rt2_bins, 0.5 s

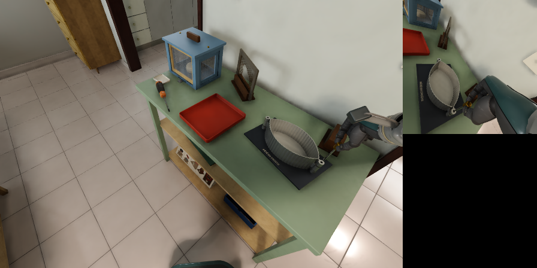R 387 -409 168, 3 4 -100, 93 -36 2, 3, tips 15 33 124, 16 57 125, 6 45 63, -10 43 56, -22 42 51. Base. Camera 127 -11 563, 63 -4 -77, -8 -100 0

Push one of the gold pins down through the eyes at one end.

0 128 127 122 128 128 128 255 128 128 128 128 128 128 128 128 128 128 128 128 128 128 128 128 128 128
